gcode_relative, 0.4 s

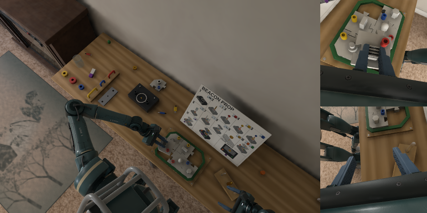R 361 -289 164, -5 70 -71, 100 8 1, 76. L 386 104 97, 17 -75 -64, -98 -22 0, 20. Base. Camera 150 -78 1324, 30 26 -92, 64 -77 -1

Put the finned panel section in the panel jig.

T2 G91 G1 X-13.2 Y-10.2 Z-18.7 A0.0 B0.4 C-10.4 S0.0
